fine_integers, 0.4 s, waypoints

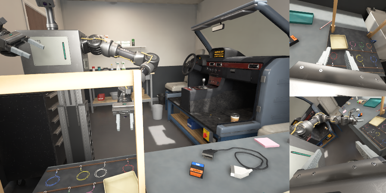R 318 2 504, -8 86 -50, 91 -14 -38, 110. L 555 419 167, 81 -3 -58, -5 -100 -1, 45. Camera 1174 427 452, -96 13 -24, 14 99 -3
31801,247,50372,-17814,-12166,-6088,11000,55490,41912,16676,27818,-755,14264,4542

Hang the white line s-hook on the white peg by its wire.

31796,220,50387,-17807,-12163,-6089,11000,54929,30986,5222,28213,891,14386,4542
